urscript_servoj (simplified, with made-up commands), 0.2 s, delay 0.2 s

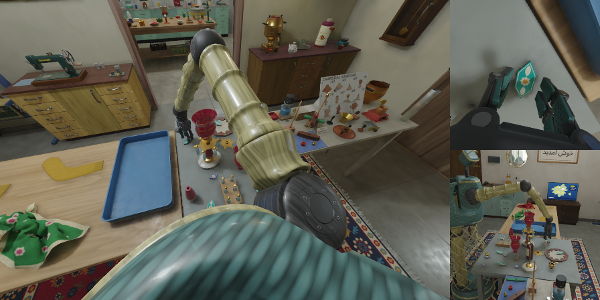R joints 111 25 7 78 -28 -35 -92, 830 -448 50, 1 0 -100, 100 7 0, 55. Torso joints 831. Base. Head -48 49. Camera 103 -58 817, 44 -48 -76, -74 -67 0
servoj([1.9371, 0.4424, 0.1257, 1.3531, -0.4901, -0.6113, -1.6068])
rq_move(130)
set_torso([0.831])
set_base([0.000, 0.000, 0.0000])
set_head([-0.8316, 0.8627])

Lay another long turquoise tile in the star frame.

servoj([1.9261, 0.4279, 0.1405, 1.3573, -0.5033, -0.6094, -1.6299])
set_base([0.000, 0.000, 0.0001])
